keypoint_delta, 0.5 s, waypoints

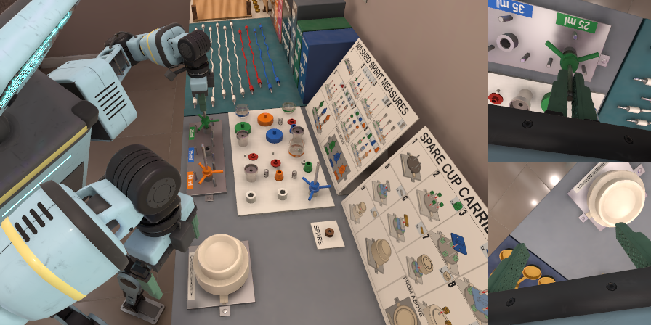R -138 517 279, 0 100 0, 41 0 91, 110. L -159 642 892, -1 100 0, -9 0 100, 7. Base. Camera 755, -3 71 70, 100 4 0

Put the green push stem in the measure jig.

R500500500 L500519500501499493500499506
